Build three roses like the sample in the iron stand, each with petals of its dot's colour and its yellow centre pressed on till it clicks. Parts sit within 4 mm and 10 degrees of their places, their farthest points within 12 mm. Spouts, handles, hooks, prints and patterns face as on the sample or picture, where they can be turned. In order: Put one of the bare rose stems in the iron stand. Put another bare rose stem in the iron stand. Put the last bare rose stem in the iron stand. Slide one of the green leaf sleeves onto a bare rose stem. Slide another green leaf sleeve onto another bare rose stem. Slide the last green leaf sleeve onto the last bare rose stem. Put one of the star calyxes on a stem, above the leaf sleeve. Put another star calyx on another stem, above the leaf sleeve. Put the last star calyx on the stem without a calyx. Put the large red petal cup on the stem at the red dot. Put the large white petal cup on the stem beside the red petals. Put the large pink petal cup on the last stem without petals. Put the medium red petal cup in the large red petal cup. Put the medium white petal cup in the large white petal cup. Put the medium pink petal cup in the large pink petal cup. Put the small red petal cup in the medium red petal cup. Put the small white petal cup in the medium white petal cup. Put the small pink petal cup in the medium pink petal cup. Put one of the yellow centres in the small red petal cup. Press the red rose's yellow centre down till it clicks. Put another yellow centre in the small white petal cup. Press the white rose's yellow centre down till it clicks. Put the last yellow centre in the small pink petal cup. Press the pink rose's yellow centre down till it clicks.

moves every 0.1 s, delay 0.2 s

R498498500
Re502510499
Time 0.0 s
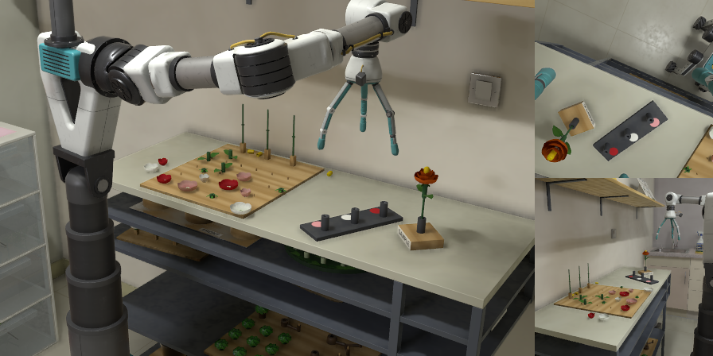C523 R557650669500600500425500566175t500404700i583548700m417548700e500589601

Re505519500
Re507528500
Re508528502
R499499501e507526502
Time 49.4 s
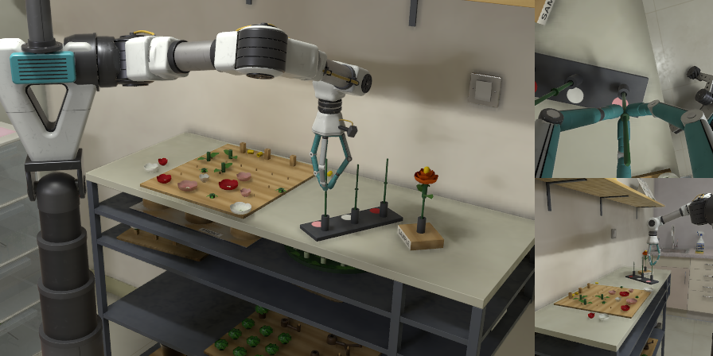C523 R543696708500600500402500482005t500492699i508505699m491505699e498590637

R499517501
R499514501
R498508501
hold
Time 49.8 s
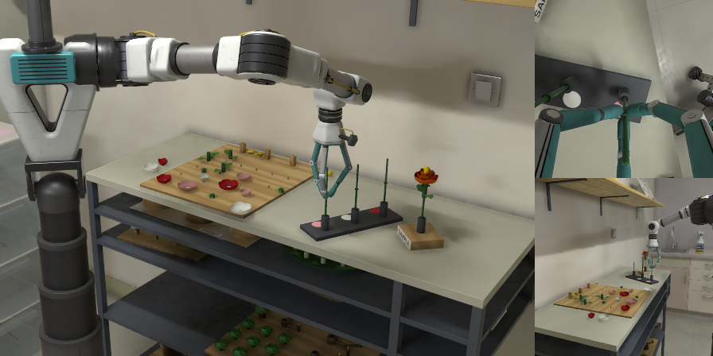C523 R543703708500600500402500482005t500492699i508505699m491505699e500593637

hold
hold
hold
Rt500498500i502501500m499501500
Rt500494500i505503500m496502500
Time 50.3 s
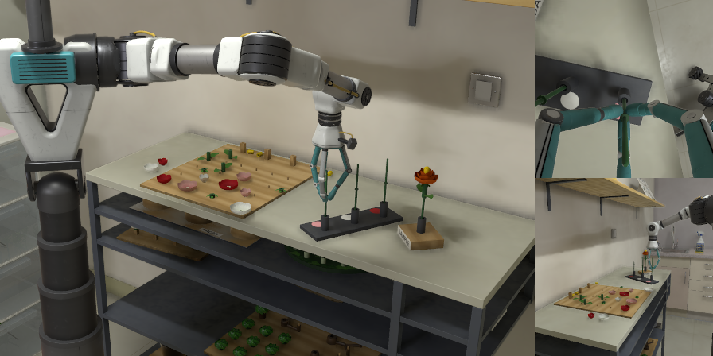C523 R543703708500600500402500482005t500492699i508505699m491505699e500594638

Rt500492500i506504500m494503500
hold
hold
hold
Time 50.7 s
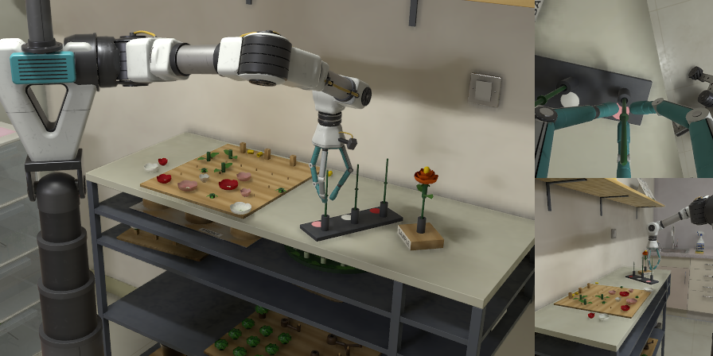C523 R543703708500600500402500482020t500484699i514509699m485508699e500594638

hold
hold
hold
hold
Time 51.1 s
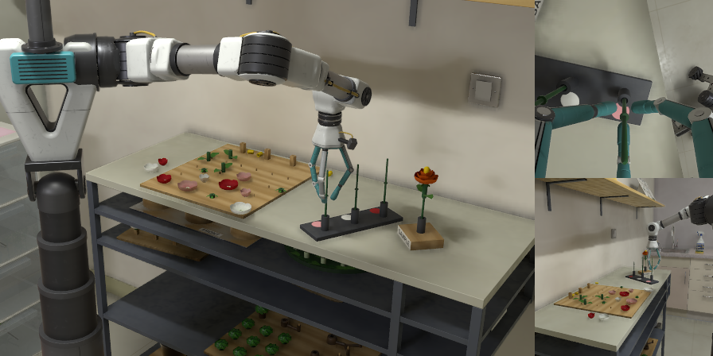C523 R543703708500600500402500482020t500484699i514509699m485508699e500594638

hold
R499490501t500497500i503501500m498502500
R499480501
R499465501e496491497
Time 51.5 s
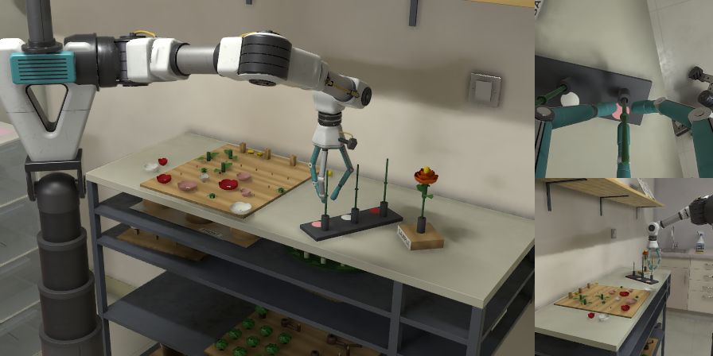C523 R543703708500600500402500482022t500483699i515509699m485509699e500593638

R498455501e494487496
R498450501e494486497
R497451501500499500500
R495452504500495500500
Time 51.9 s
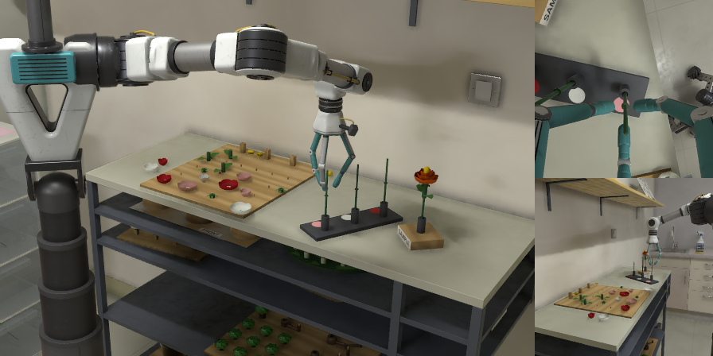C523 R543690708501600500402501482026t500481699i517510699m483510699e497588635

R493454508500491500500
R487463517500489500500
R481477526500488500500
R473495537500486501500e516503520
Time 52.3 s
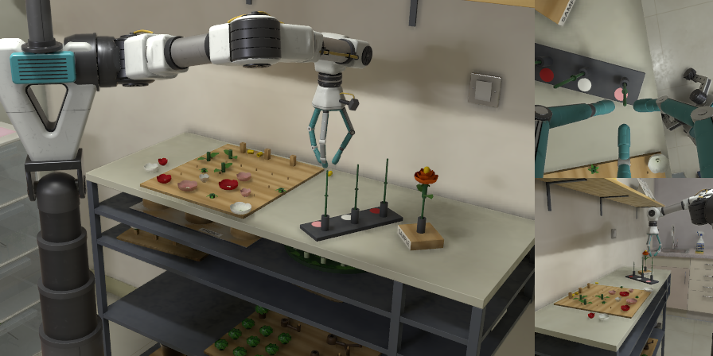C523 R541675710501600500403501474026t500481699i517510699m483510699e495582635

R468509545500484500500e522510526
R463518551500482500500
R461522554500481500500
R461522554500481500500
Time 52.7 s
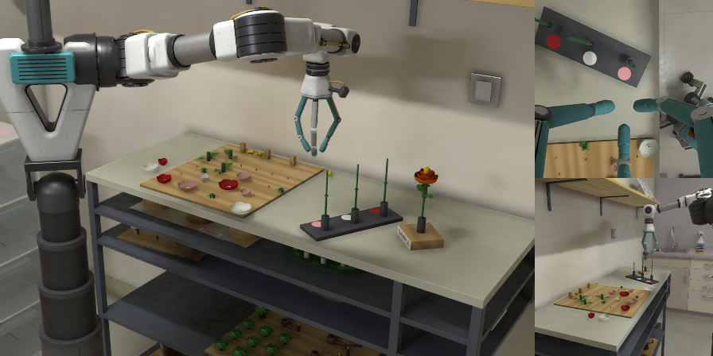C523 R532676723501600500409500458026t500481699i517510699m483510699e500583641

R460523554500481500500e528514545
R460523554500481500500e527517547
R460523554500481500500e526519551
R461522553500481500500e523518554
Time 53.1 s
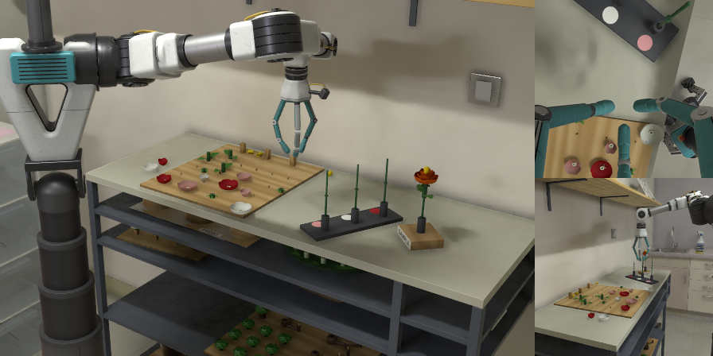C523 R519684741501600500421500439026t500481699i517510699m483510699e509586656

R461522553501481500500e520519556
R461522553501481500500e518523557
R460522553501481500500
R460522553500481500500
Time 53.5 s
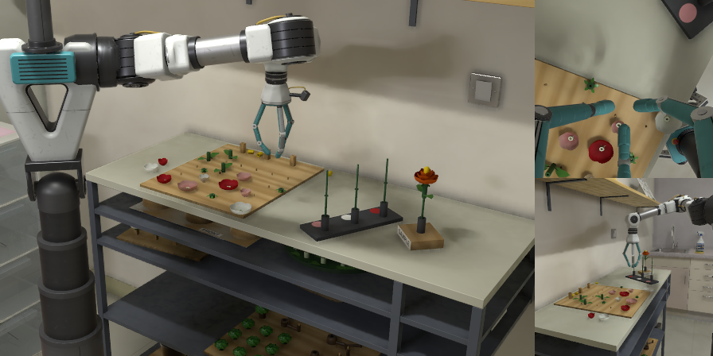C523 R505693761501600500438500421026t500481699i517510699m483510699e516593674

R460522553500481500500
R461522553500481500500
R461522552500481500500
R461522552501481500500
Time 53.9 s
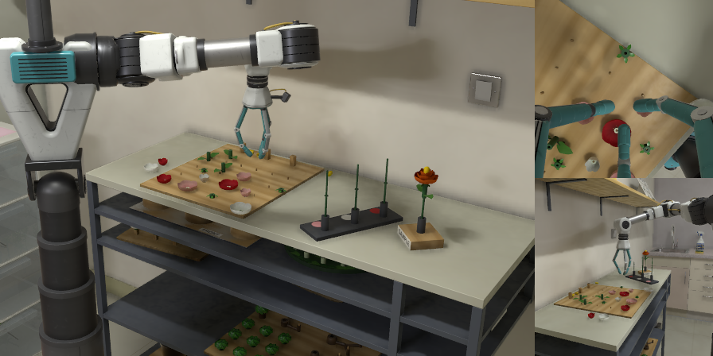C523 R493700777500600500455500411026t500481699i517510699m483510699e519601696

R460522552501481500500
R462522550501482500500
R464520547501482500500
R468518541501485500500
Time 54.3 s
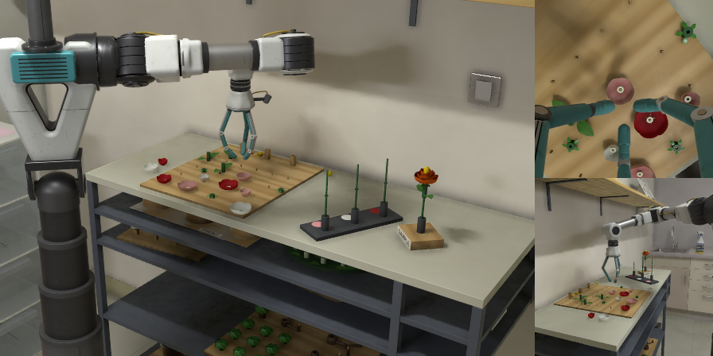C523 R481707795500600500475500403026t500481699i517510699m483510699e516611717

R473514534501487500500
R480510525501491500500
R486506517500493500500
R492503509
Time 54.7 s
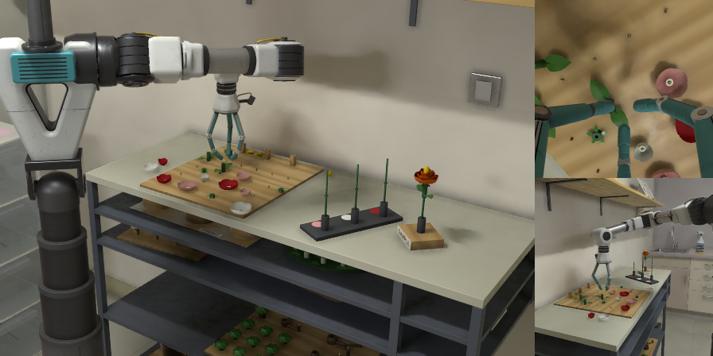C523 R471714808500600500492500400026t500481699i517510699m483510699e511618731

R496500503
hold
hold
hold
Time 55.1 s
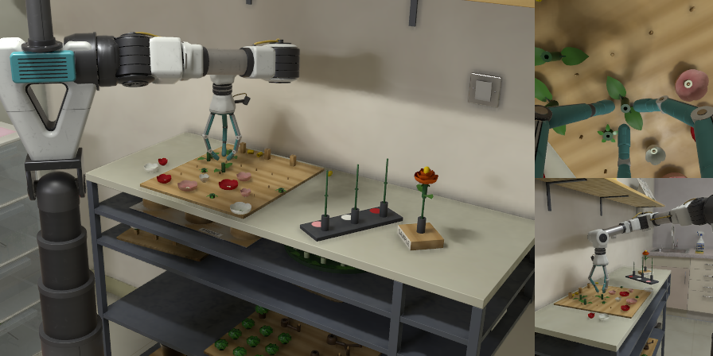C523 R469714810500600499494499400026t500481699i517510699m483510699e510620734

hold
R499499498
R500499496
hold
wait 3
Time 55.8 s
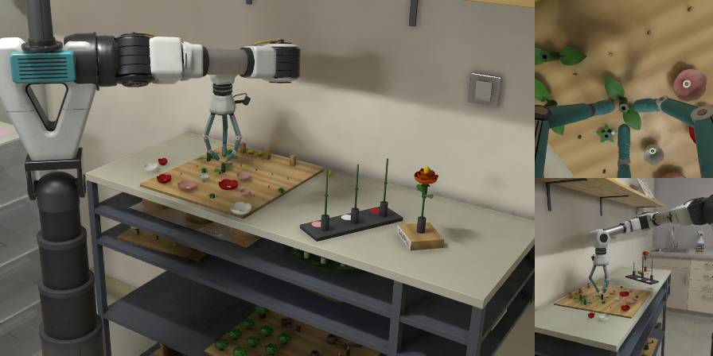C523 R470714809500600500494500400026t500481699i517510699m483510699e510620733

R499503499501501500500
R499507499
R499511499
R498512499500501500500
R498510499
R499508499
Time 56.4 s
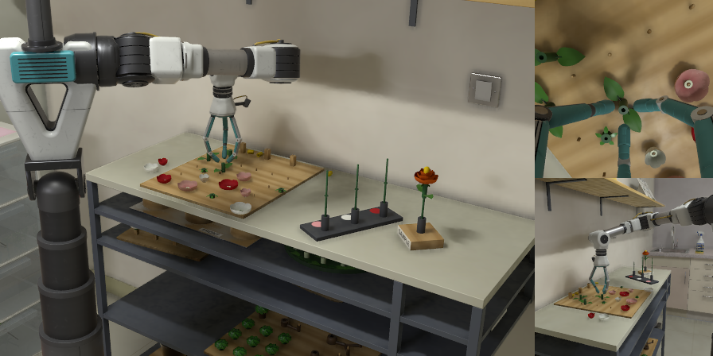C523 R470717809500600500493500400026t500481699i517510699m483510699e510620733

hold
R500502499
hold
hold
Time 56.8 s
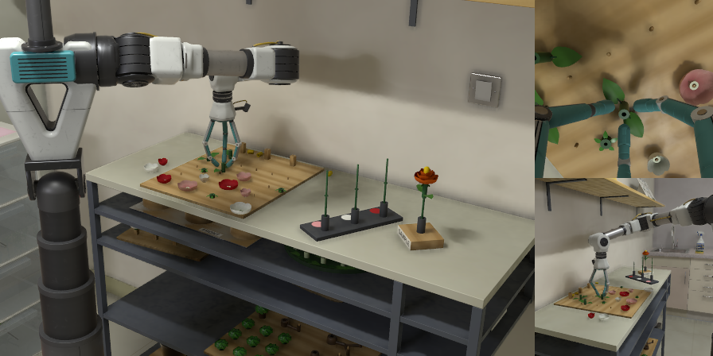C523 R469720809500600500493500400026t500481699i517510699m483510699e509621734

hold
Rt500501500i498499500m502499500
Rt500504500i496498500m504498500
Rm504498500
Rt500503500i496498500m504498500
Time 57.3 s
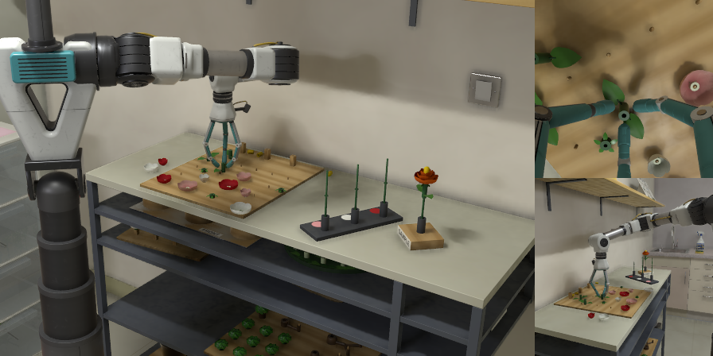C523 R470720809500600500493500400022t500482699i515509699m485509699e509621734

Rt500503500i496498500m504497500
Rt500503500
Rt500503500i497498500m504497500
Rt500503500i497498500m504498500
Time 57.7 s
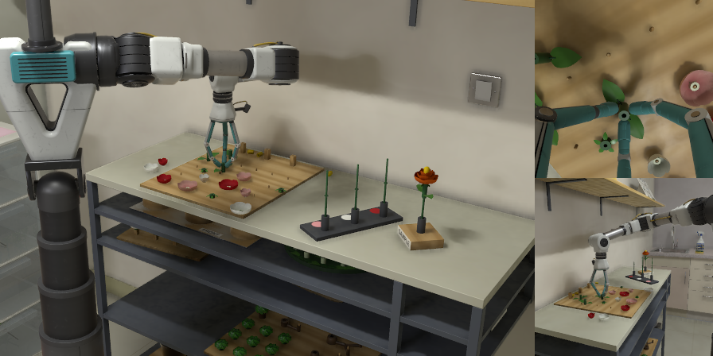C523 R470720809500600500493500400012t500487699i511506699m490506699e509621734

Rt500499500i501500500m499500500
Rt500503499i495497498m504497498
Rt500507498i490495496m510494496
Rt500511496i487492494m514492494
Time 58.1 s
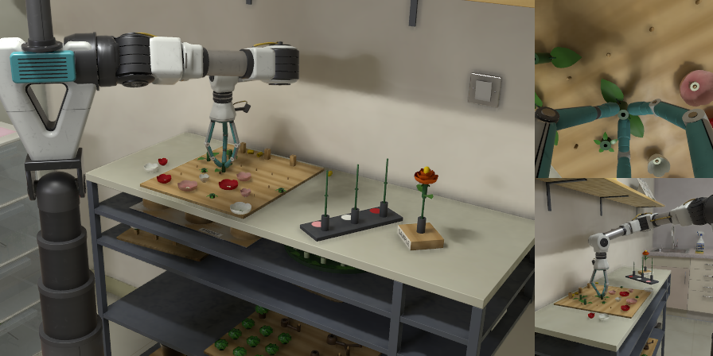C523 R470720809500600500493500400010t500487699i510506699m491505699e509621734

Ri488493495
hold
Rt500509497m511492495
hold
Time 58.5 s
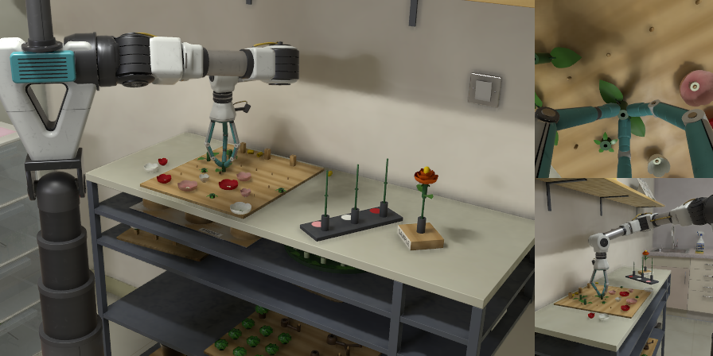C523 R470720809500600500493500400007t500489698i508505698m493505699e509621734

hold
R499492499
R500486498
R505481494500498499500
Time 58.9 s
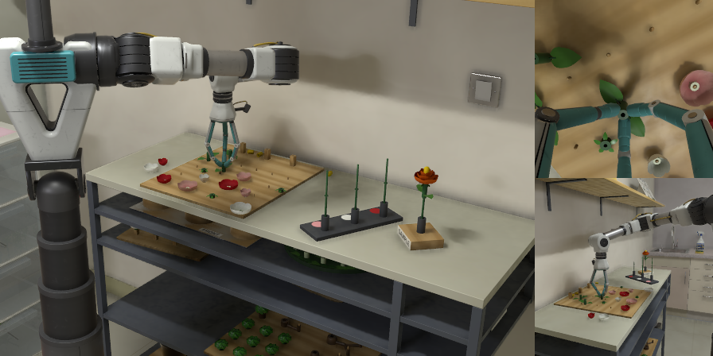C523 R470720809500600500493500400007t500489698i508505698m493505699e509621734

R513480488500496499500
R526479478500492500500
R539478470500490500500i489492496m511491495
R548477463500488500500
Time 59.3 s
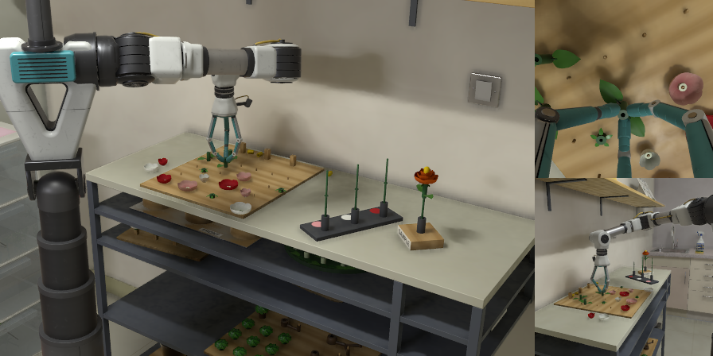C523 R473714807501600500497500400007t500489698i508505698m493505699e512618729

R552477460500487500500
R553477459500486500500
R554478459500486500500e509475449
R554478458499486500500e506479450
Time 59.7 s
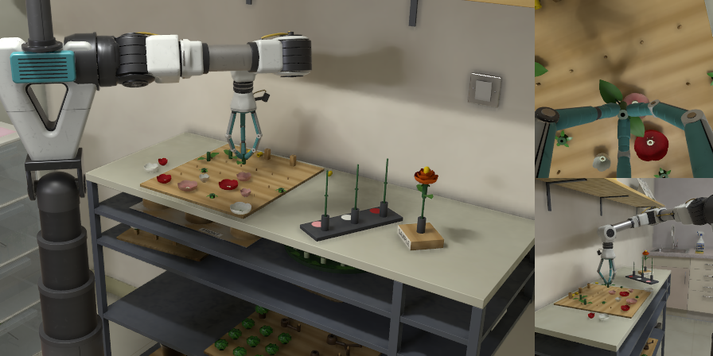C523 R490707794500600500511500401007t500488699i508505699m492504699e517609713

R553478458499486500500e503480451
R553477458499486500500e501482452
R554477458500486500500
R554477459500486500500
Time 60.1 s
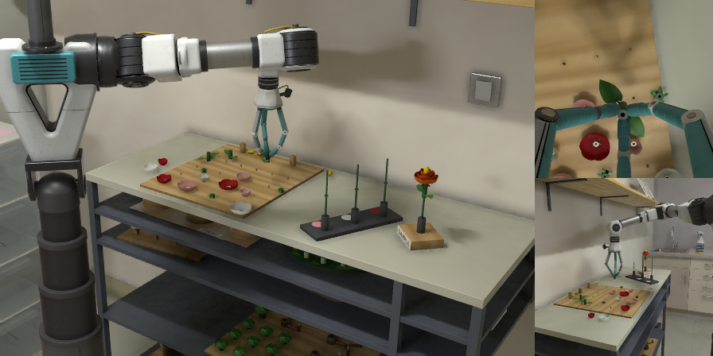C523 R509700781500600500527500404007t500488699i508505699m492504699e519601696

R554478459500486500500
R554478459500486500500
R554478459500486500500
R554478458500486500500i490491495e494494471
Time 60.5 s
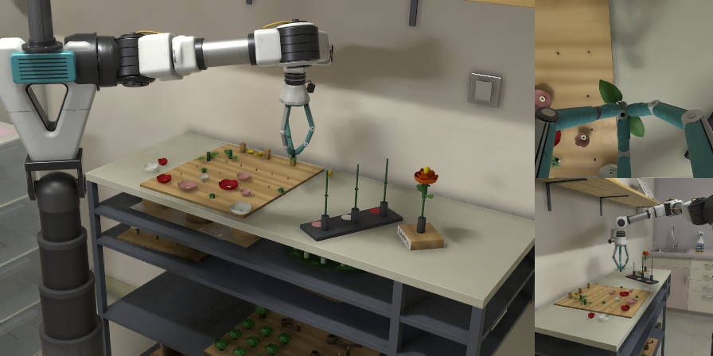C523 R530692766500600500544500410007t500488699i508505699m492504699e517595681

R553477459500486499500e495498476
R553477460500486499500
R553477459499486499500
R554478459499486499500
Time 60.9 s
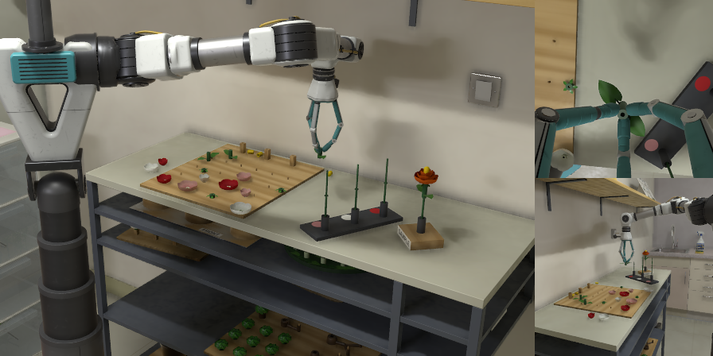C523 R546686754500600500556500417007t500488699i509504699m493504699e515593671

R553478459500486500500
R552479461500486500500
R549479462500486500500e501507500
R544481467500488499500i489493495m510491495
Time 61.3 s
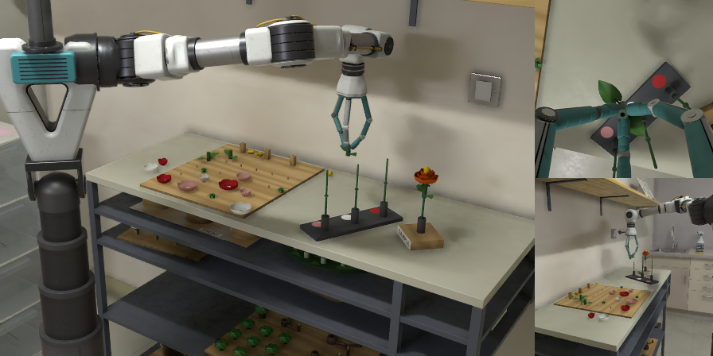C523 R564679741500600500569500428007t500488699i509504699m493504699e514592666

R536484472500490499500
R526488479499493499500
R518491486499495499500
R509495493
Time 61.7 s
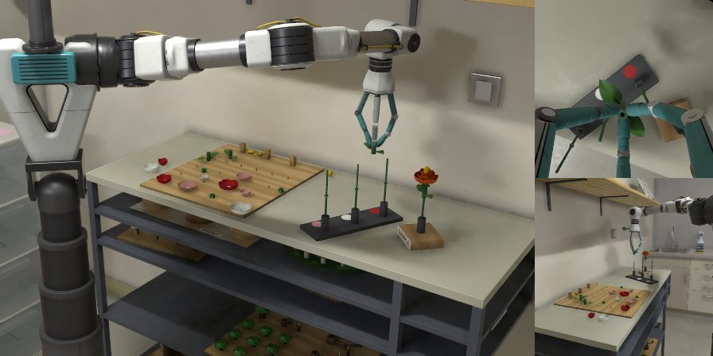C523 R578674731500600501577500437007t500488699i508504699m492504699e514593666

R503497497
hold
hold
hold
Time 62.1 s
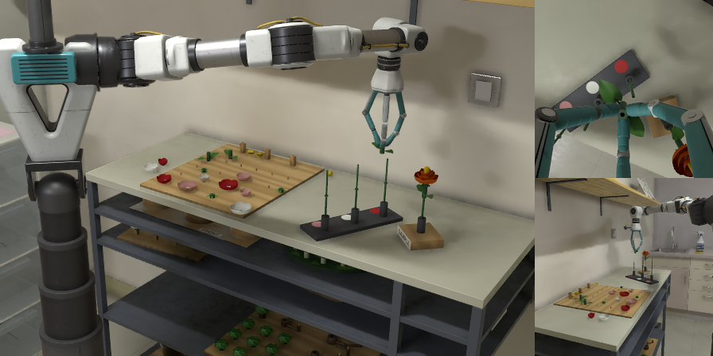C523 R581673729500600500579500438007t500488699i508504699m492504699e514593667

hold
hold
R498499501
R498499502
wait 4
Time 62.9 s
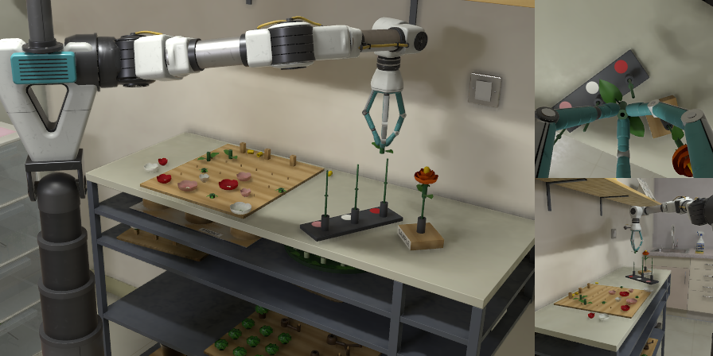C523 R581673729501600500579499438007t500488699i508504699m492504699e514593667

R502501501500499500500i490492495m510491495
R506503502
R509505503
R509506503500499500500
R506505502
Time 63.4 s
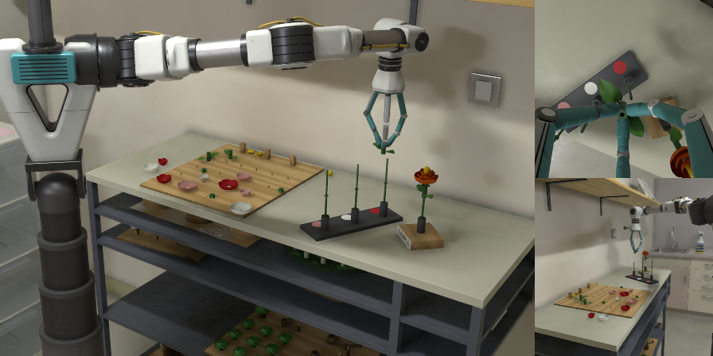C523 R583674730500600500579500439007t500488699i508504698m492504699e515594669

R502505501
R500504500
R498505500
R498505500
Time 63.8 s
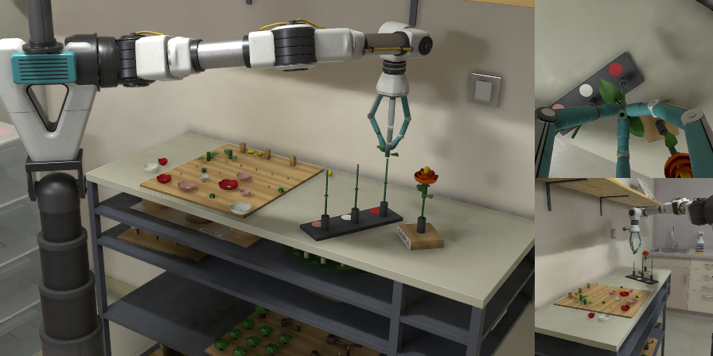C523 R585676730500600500580500440007t500488699i508504698m492504699e515595671

R498507500
R498509500
R498513501i491492496
R498516501
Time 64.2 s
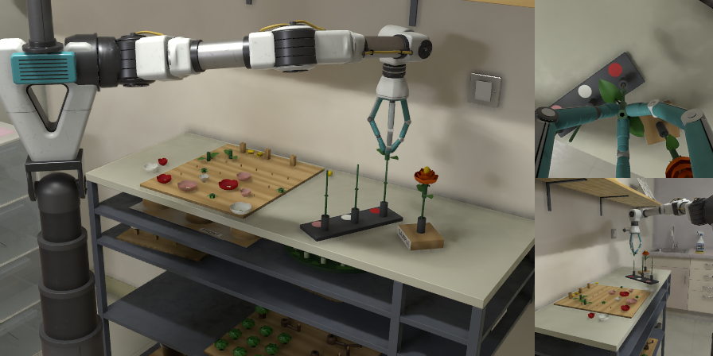C523 R585679730500600500580499440007t500488699i508504698m492504699e515596671

R498518500
R499520500
R498521499
R499521500
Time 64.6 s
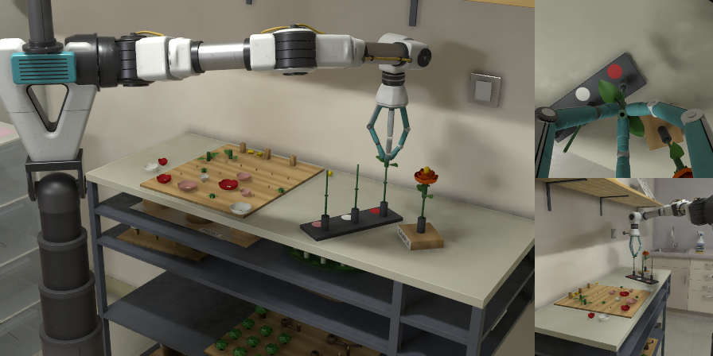C523 R585685730500600500580500440007t500488699i508504699m492504699e516598671

R498519500
R498516501
R498513500
R498508500
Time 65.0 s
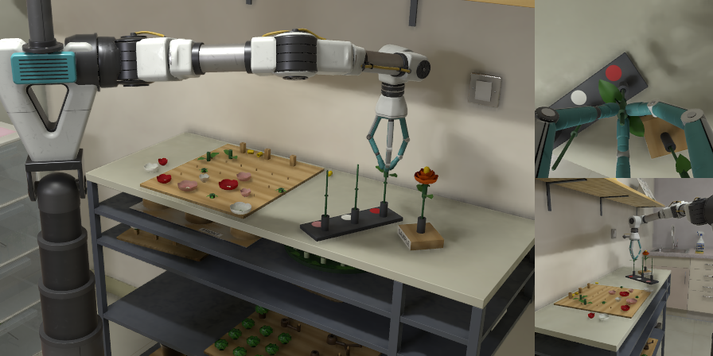C523 R585693730500600500580500440007t500488699i508504699m492504699e516600672

hold
hold
hold
hold
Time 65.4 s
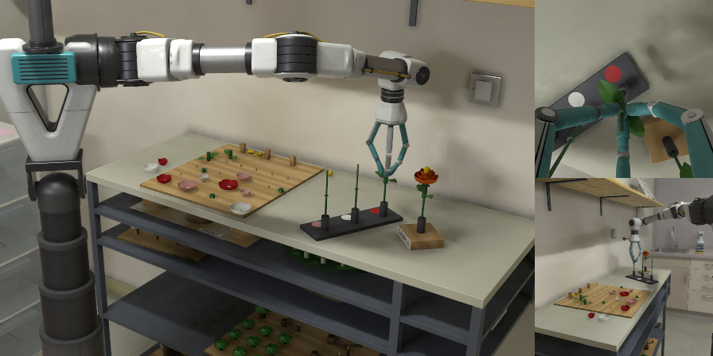C523 R585694730501600500580499440007t500488699i508504699m492504699e516601672

hold
Rt500505498i495496498m505496498
Rt500499500i500500501m500500501
Ri501500500m499500500
Rt500499500i501501500m499501500
Rt500498500i502501499m498501499
Rt500498500m498501500
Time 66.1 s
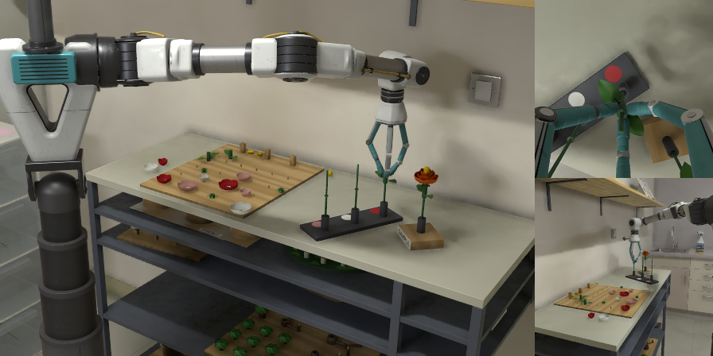C523 R585694730500600500580500440010t500486699i510505699m491504699e516601672

Rt500496500i505503500m494504500
Ri505504500
Rm496503500
Ri502502500
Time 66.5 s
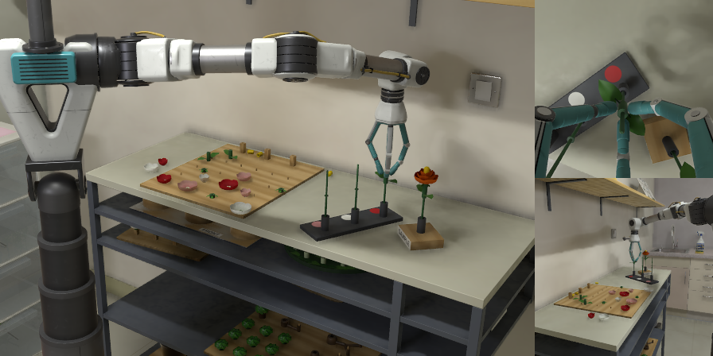C523 R585694730500600500580500440019t500482699i514507699m486507699e516601672

Ri501501501
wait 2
R498492500t500499500m499501500e502506506
R497487501
R492485506
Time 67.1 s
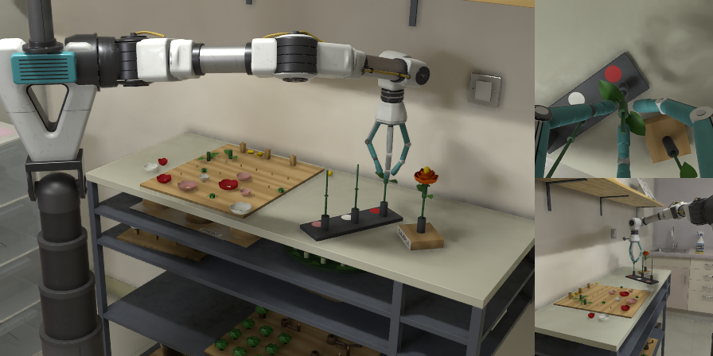C523 R585693730500600500580500440026t500481699i517510700m483510699e516601672

R485489513500499500500
R473496525
R463502535
R454506544500499500500
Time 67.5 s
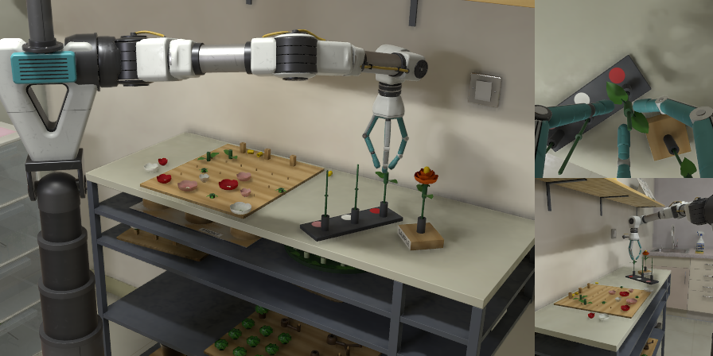C523 R581690733501600500580500440026t500480699i517510700m483510699e516600671

R450509548e504505517
R448510550
R448510551501499501500
R448510550
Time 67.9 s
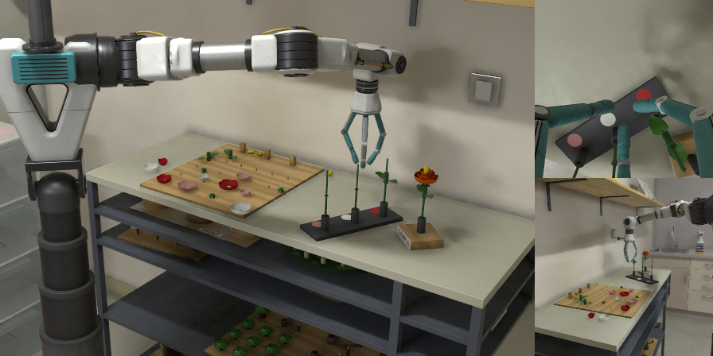C523 R566693748501600500581499441026t500480699i517510700m483510699e517599675

R447510550500498501500
R447510550
R447510550e504511536
R448510550500499500500e503513538
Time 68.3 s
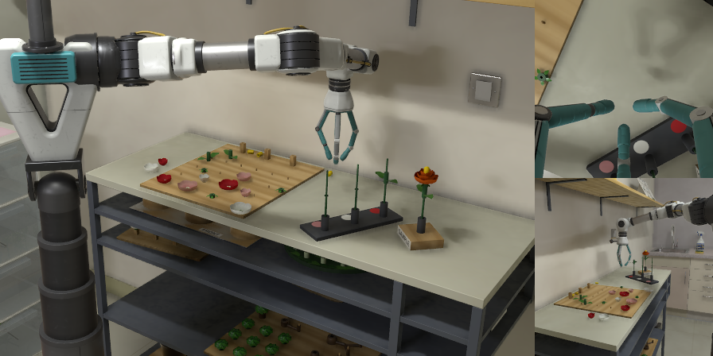C523 R549697765500600500582500442026t500480699i517510700m483510699e518600683

R448510550e502516541
R448510550
R448510550501499500500
R448510549
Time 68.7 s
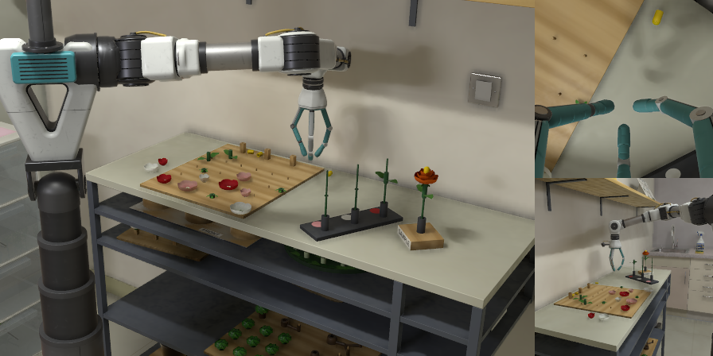C523 R532701782500600500582500443026t500480699i517510700m483510699e519605696

R448510549500498500500
R448510549
R448510549
R448511549501499500500
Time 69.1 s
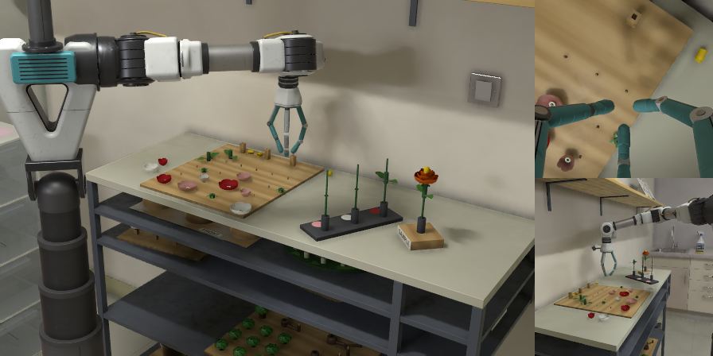C523 R515705799500600500583500444026t500480699i517510700m483510699e517610712

R448510548501499500500
R448510548
R448510548500499500500e475515555
R449510548
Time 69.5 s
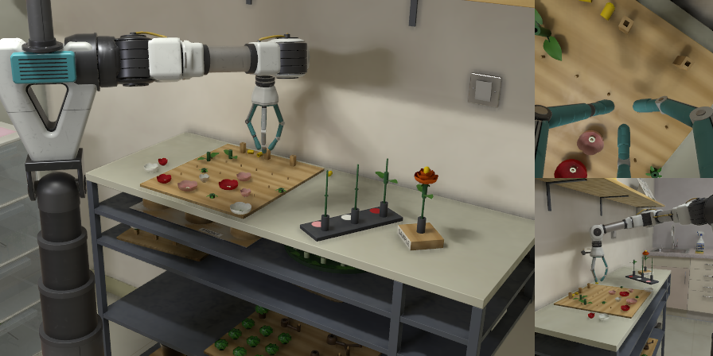C523 R495709818500600500584500445026t500480699i517510700m483510699e512616729

R451508546501498500500
R457507540
R464506533
R473504524
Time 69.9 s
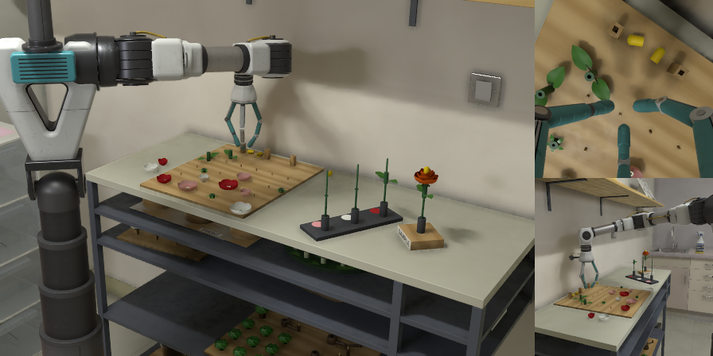C523 R481713831500600499585500447026t500480699i517510700m483510699e502620746

R481502517
R489501509
hold
hold
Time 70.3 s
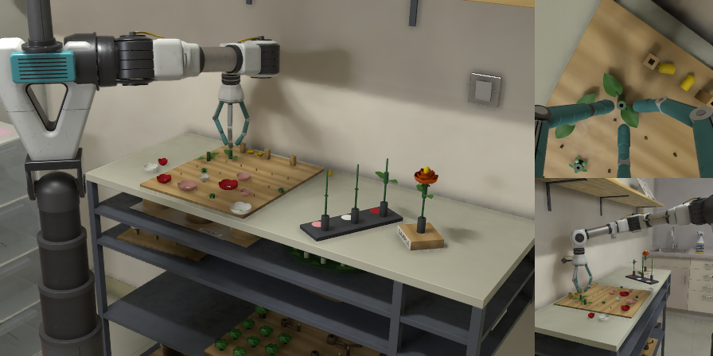C523 R474714839500600500585500447026t500480699i517510700m483510699e496622754

hold
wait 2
R499498497
hold
R500498496
